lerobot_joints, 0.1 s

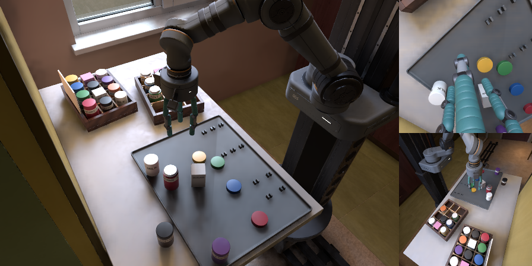R joints -40 72 37 83 -19 70 36, 537 -124 123, 1 0 -100, -100 -3 -1, 62. Torso joints 718. Camera 853 464 779, -38 -58 -72, -84 53 2
{"j1.pos": -40.1, "j2.pos": 72.4, "j3.pos": 36.8, "j4.pos": 83.2, "j5.pos": -19.3, "j6.pos": 69.9, "j7.pos": 36.4, "grip.pos": 48, "t1.pos": 717.6}

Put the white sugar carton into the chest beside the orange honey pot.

{"j1.pos": -45.2, "j2.pos": 71.3, "j3.pos": 36.3, "j4.pos": 85.2, "j5.pos": -18.8, "j6.pos": 68.7, "j7.pos": 44.0, "grip.pos": 48, "t1.pos": 717.6}
